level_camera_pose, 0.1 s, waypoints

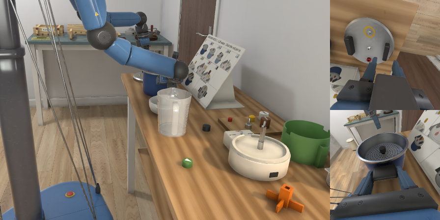R 24 395 1330, -20 46 87, 97 0 23, 64. L -82 385 1732, 20 98 5, -24 0 97, 45. Base. Camera 488, 2 37 93, 100 -5 0
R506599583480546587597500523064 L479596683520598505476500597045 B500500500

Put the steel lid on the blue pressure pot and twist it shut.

R506598582479546586597499524054 L483605684520598505476500597045
